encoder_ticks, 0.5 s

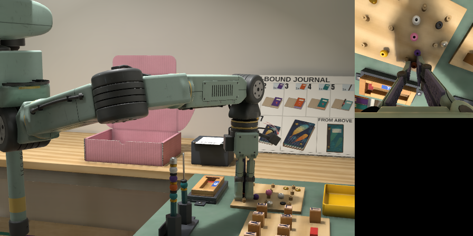R joints 32 105 -91 98 -75 88 46, 720 160 28, 0 0 -100, 33 -94 0, 12. Torso joints 569. Camera 898 -979 369, -28 95 -14, 96 29 0
2408,3244,1017,3157,1195,3047,2570,12,569

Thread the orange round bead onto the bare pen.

2451,3289,1085,3164,1248,3101,2502,8,569
